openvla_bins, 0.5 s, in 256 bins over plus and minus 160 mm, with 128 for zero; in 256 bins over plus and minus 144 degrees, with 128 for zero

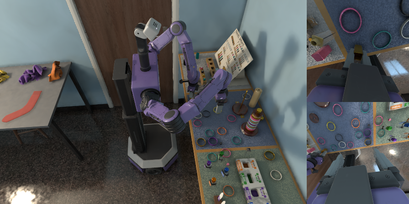R 365 12 1188, 9 64 77, 4 77 -64, 94. L 302 -56 1600, 9 63 77, -43 72 -54, 25. Base. Camera 1263, -9 -64 -77

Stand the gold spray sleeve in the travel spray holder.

128 128 128 128 128 128 255 133 85 103 128 127 127 2 128 128 128
